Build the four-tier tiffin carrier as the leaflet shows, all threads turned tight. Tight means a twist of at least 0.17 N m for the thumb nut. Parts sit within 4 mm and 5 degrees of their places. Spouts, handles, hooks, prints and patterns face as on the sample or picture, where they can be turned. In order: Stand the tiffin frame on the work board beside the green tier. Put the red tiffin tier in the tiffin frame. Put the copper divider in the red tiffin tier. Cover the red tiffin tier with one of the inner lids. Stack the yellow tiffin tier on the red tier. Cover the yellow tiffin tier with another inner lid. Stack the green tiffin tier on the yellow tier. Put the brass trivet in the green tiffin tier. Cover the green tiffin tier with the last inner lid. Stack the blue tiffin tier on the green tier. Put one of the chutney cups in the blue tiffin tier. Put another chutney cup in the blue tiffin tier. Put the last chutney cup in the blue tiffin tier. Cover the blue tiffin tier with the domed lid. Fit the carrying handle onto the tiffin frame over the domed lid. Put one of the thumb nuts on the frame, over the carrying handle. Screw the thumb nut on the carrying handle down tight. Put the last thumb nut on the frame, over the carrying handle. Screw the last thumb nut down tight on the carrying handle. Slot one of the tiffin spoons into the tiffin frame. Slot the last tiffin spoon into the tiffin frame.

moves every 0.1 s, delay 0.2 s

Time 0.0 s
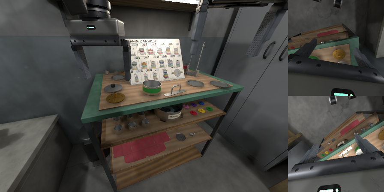C530 R545506307500600500401500513110e584470249 L476522315500600500401500513110e415481278 E507531

hold
R500499500 L500499500
R500495500e500495500 L500495500e500495500
R500490500e500489500 L500490500e500489500
R500485500e500484500 L500485500e500484500
R500481500e500481500 L500481500e500481500
R500477500e499479500 L500477500e501479500
R500474500e498479501 L500474500e501479500
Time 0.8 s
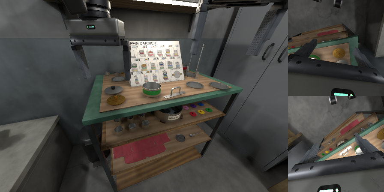C530 R545505307500600500401500513110e584470249 L476522315500600500401500513110e415481278 E507531

R500477500e499480501 L500477500e501479500
R500481500e500480500 L500480500e500480500
R500481500e500480500 L500481500e500480500
R500479500e500480500 L500480500e500480500
R500479500e500480500 L500479500e500480500
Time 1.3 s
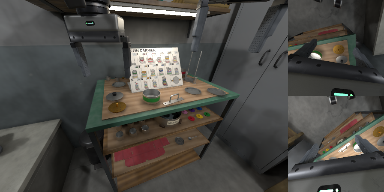C530 R545504307500600500401500513110e583470249 L476521315500600500401500513110e415480278 E507531

R500481500e500480500 L500480500e500480500
R500480500e500480500 L500481500e500480500
R500481500e500480500 L500481500e500480500
R500480500e500480500 L500480500e500480500
R500481500e501480500 L500481500e500480500
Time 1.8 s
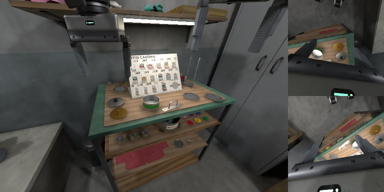C530 R545504307500600500401500513110e583470249 L476521315500600500401500513110e415480278 E507531

R500481500e501480500 L500481500e500480500
R500480500e500480500 L500480500e500480500
R500480500e500480500 L500480500e500480500
R500480500e500480500 L500480500e500480500
R500481500e500480500 L500481500e500480500
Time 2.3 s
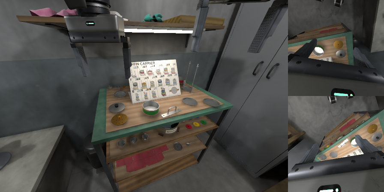C530 R545504307500600500401500513110e583470249 L476521315500600500401500513110e415480278 E507531

R500480500e500480500 L500480500e500480500
R500480500e500480500 L500480500e500480500
R500480500e500480500 L500480500e500480500
R500482500e501480500 L500482500e499481501
R500486500e502480500 L500486500e498481501
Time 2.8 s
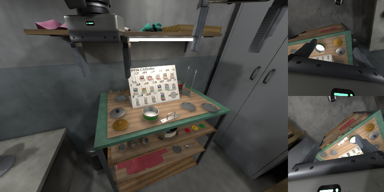C530 R545504307500600500401500513110e583470249 L476521315500600500401500513110e415480278 E507531

R500492500e502486500 L500491500e499487500
R500496500
hold
hold
hold
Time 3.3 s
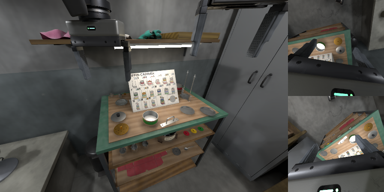C530 R545506307500600500401500513110e584470249 L476523315500600500401500513110e415481278 E507531

hold
Le498505506
Le496513513
Le496517516
Le497518516
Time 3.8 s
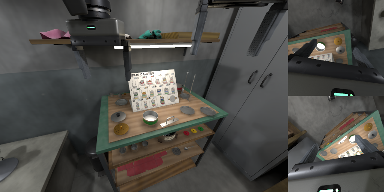C530 R545506307500600500401500513110e584470249 L476523315500600500401500513110e414482279 E507531

Le498518516
Le499519516
Le501519516
Le502517514
hold
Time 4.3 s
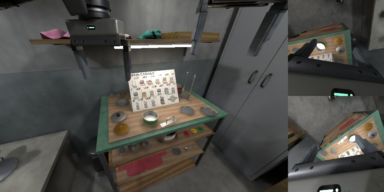C530 R545506307500600500401500513110e584470249 L476523315500600500401500513110e413492288 E507531

hold
hold
R501502497500499502500 L496506505502501499500e494501497
R502503492499497505500e517507498 L492513512504501498500e487502493
R504505486499494509500e529514497 L486522520506502497500e480511493
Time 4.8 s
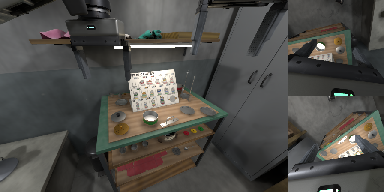C530 R545506307500600500401500513110e584470249 L476523315500600501401500513110e414496292 E507531

R507508481498493512500e536518493 L480530527509504495500e474521494
R509510477498492514500e540524492 L476534529510503495500
R510510475498492514500e541528490 L472534528509501495500
R514510472499493515500e539529483 L468532524507500495500
R516510469500494515500e538532477 L464530519506498496500
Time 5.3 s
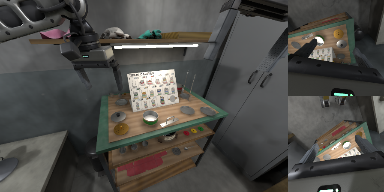C530 R548510297479598496402479501110e600479246 L465538328508599515402506518110e402504288 E507531

R520510466503497514500e540542473 L460527514505494497500
R524512465505500512500e539552470 L457525511503492497500
R526514464507504509500e533556467 L455524509501491497500
R526515465508507506500e525556466 L454523507501491498500
R523515469507507504500e516550470 L453522506501490498500
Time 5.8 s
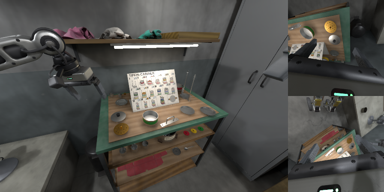C530 R559516279455589500411455493110e622500233 L444554337514596524401512510110e386518278 E507531

R519513475506506503500e510544474 L453521505501490498500
R513509483504505502500 L452520504500489498500
R508506489502503501500 L450517502500488499500
R504503495501501500500 L449513500500486499500
L449510498500485499500
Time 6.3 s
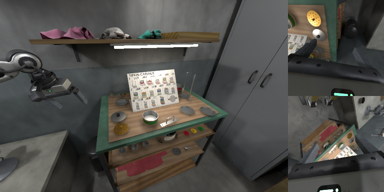C530 R569523265450585517414450498110e630526217 L417566340513595528402516490110e377527264 E507531

L448507495500485499500
L448505494500484499500
L448504493500483499500
L448504493500483499500
L447504492500483499500
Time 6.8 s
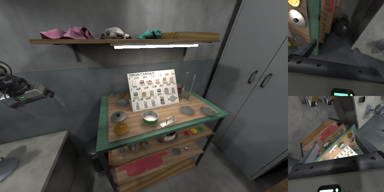C530 R570523264450585518414450498110e630528216 L388570338507595530409518462110e373532253 E507531

L448504492500483500500
L448504493499483500500
L449504493500484499500
L453504494500486499500
L460503494500487500500
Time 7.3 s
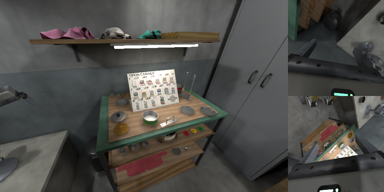C530 R570523264450585518414450498110e630528216 L359572334498595530427520435110e372534248 E507531

L473502496500491500500
R500500500 L484501498500495500500
L492500499500497500500
hold
hold
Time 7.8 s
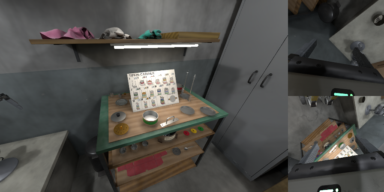C530 R570523264450585518414450498110e630528216 L342574332494595530440521423110e373533250 E507531

hold
B502500497
B506500489
B513500477
L501500503 B520499464
B527499453
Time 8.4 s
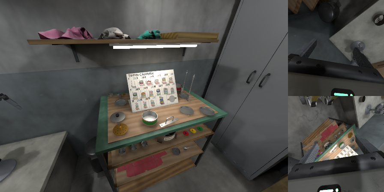C530 R570523264450585518414450498110e631528215 L342574332494595530440521423110e373533253 E507531

L502500502 B532499444
R501500500 B536498437
B538497431
R501500500500501500500 L501500501 B540497428
B542497426
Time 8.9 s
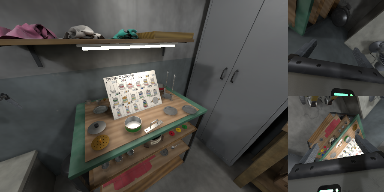C530 R570523264450585518414450498110e631528216 L343574332494595530440521423110e373533250 E507531

B542497426
B540497428
B538498432
B534498439
B529498447
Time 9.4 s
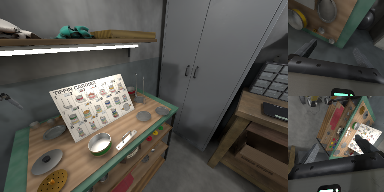C530 R570523264450585518414450499110e631528215 L343574333494595530440520423110e373533250 E507531

B524499457
L500499498 B518500468
L499500498 B512500479
R499500499500499500500 L498500498
R500500500 L499499498
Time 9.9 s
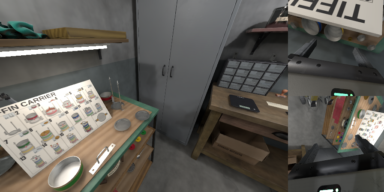C530 R570523264450585518414450499110e630528215 L343574332494595530440520423110e373533250 E507531

hold
R499500500
hold
L500500500
hold
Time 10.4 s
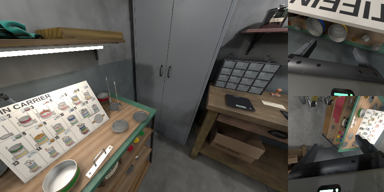C530 R570523264450585518414450498110e630528216 L342574332494595530440520423110e373533250 E507531

hold
hold
L504499507500501498500
L508498515501502496500
L515498527502504494500
L519497536502506492500
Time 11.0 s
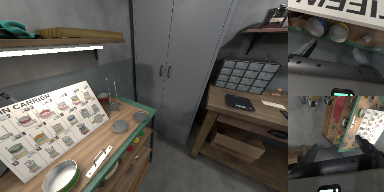C530 R570523264450585518414450498110e630528216 L343573334496595530440522423110e373533251 E507531

L520496537501506491500
L517496531501505492500
L512497521501503495500
L507498513501502497500
L503500506
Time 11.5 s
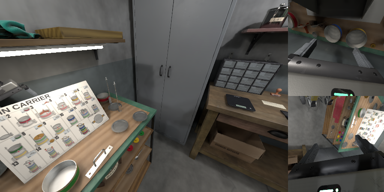C530 R570523264450585518414450498110e630528216 L353572351513594532437533430110e379530269 E507531

hold
hold
hold
hold
E502500
E518502
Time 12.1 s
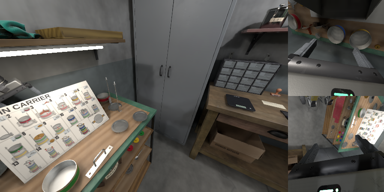C530 R570523264450585518414450498110e630528216 L354572354515593532436534431110e382529274 E507531

E547506
E580510
E606512
E617513
E610513
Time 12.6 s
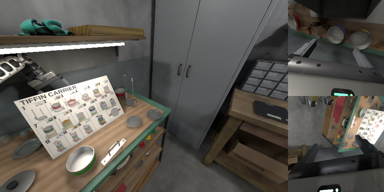C532 R576523248455585528415450517110e625527187 L386571383522593528423534447110e395529299 E520532

E586510
E551506
hold
hold
hold
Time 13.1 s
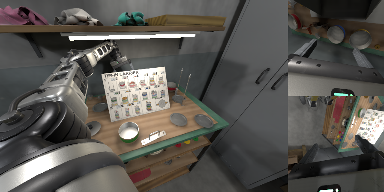C535 R577522211474585546433450555110e592526135 L473570419533593515407534489110e441527341 E548535

hold
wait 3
L499500499
L491500497
L481500494
L466501489
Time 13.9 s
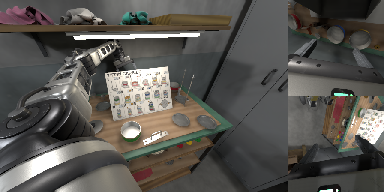C535 R577522210474585546434450556110e590526133 L475570419533593514407534491110e443527342 E549535

L454501485
L449501483
L449502482
L450504480
L451505478
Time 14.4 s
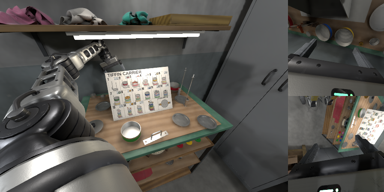C535 R577521210474585546434450556110e591526133 L453570412533593514407534491110e428530335 E549535

L454509473
L458513469e471512469
L463514464e471515465
L469515460
L483513454
